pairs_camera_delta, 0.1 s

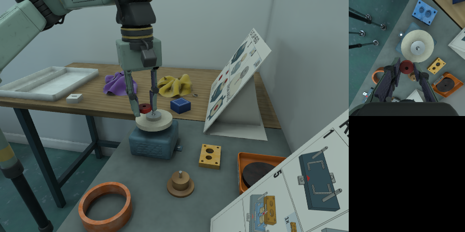R -72 -28 502, 2 87 49, 92 -20 32, 32. Base. Camera 1185, -1 -87 -50

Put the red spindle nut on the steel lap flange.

position x=+12 y=-17 z=+31 rotation rx=-0.1 ry=-7.4 rz=-4.2 grip=-8 | base forward=+0 left=+0 turn_left=+0.0
